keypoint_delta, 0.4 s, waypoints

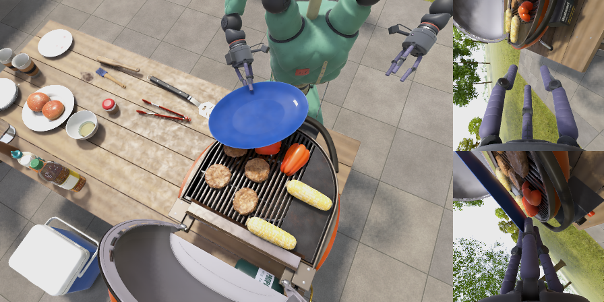R 23 856 593, 25 41 -88, -17 91 37, 12. L 517 813 598, -57 43 -70, -33 66 67, 46. Camera 1175, -7 92 38, 100 7 0

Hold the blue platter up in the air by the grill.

R618502410576504542576484529 L494546504516450444566469470
